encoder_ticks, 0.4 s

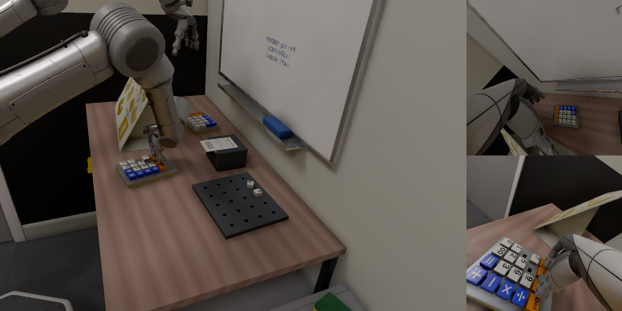R joints 117 27 -144 97 48 24 61, 614 43 799, -5 1 -100, 11 99 0, 5, tips 17 36 123, 18 66 124, 7 47 72, -11 45 63. L joints 116 41 -96 47 -91 81 -122, 799 162 1114, 0 0 -100, -87 -49 0, 104, tips 9 10 133, 25 -112 135, 6 -113 135, -11 -113 131. Torso joints 568. Base. Camera 214 -817 1379, 56 65 -51, 79 -61 8
3382,2354,413,3148,2597,2317,2739,5,17,36,123,18,66,124,7,47,72,-11,45,63,3366,2515,958,2584,1011,2974,656,104,9,10,133,25,-112,135,6,-113,135,-11,-113,131,568,0,0,2048

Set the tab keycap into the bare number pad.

3378,2356,416,3144,2588,2316,2745,0,18,40,121,19,62,123,7,47,73,-11,45,63,3366,2514,958,2583,1012,2975,655,104,9,10,133,25,-112,135,6,-113,135,-11,-113,131,568,0,0,2048
